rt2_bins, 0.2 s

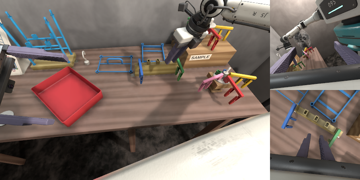R 518 -337 152, 27 15 -95, 16 -98 -11, 28. L 351 83 324, -40 -92 -7, -83 39 -40, 128. Base. Head -20 53. Camera 140 -25 532, 57 -20 -80, -34 -94 0

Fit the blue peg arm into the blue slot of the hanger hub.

0 145 159 122 120 142 103 200 128 128 128 128 128 128 0 128 128 128 128 128
